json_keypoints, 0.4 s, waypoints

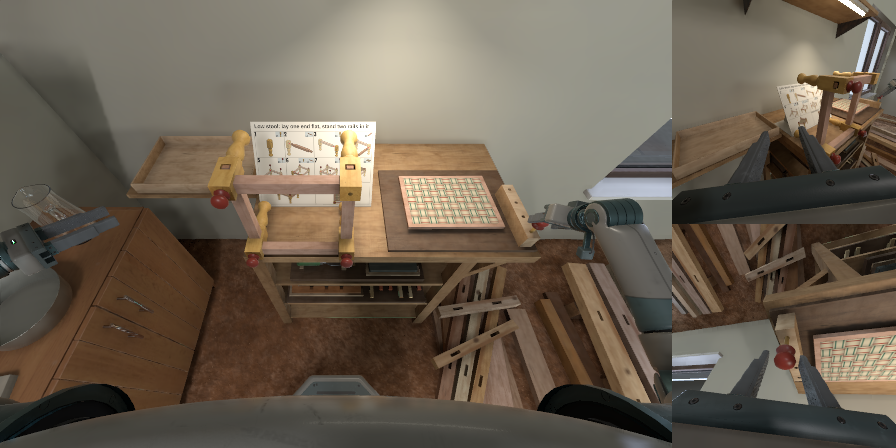R 609 -635 130, 54 -20 -82, 34 94 0, 55. L 518 559 273, 75 -61 -24, -59 -79 16, 54. Base. Head 0 54. Camera 127 1 794, 58 0 -81, 0 -100 0
{"right": {"points": [544.5, -611.1, 228.5, 596.1, -669.9, 130.2, 621.8, -600.0, 130.1]}, "left": {"points": [427.4, 632.8, 302.1, 496.1, 530.3, 279.0, 539.6, 588.5, 267.6]}, "base": [0.0, 0.0, 0.000], "head": [0.001, 0.949]}

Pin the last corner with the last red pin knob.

{"right": {"points": [547.8, -612.9, 223.5, 606.2, -653.1, 125.1, 618.1, -620.7, 125.0]}, "left": {"points": [426.9, 633.0, 302.2, 495.5, 530.5, 279.2, 539.1, 588.6, 267.7]}, "base": [0.1, 0.0, 0.000]}
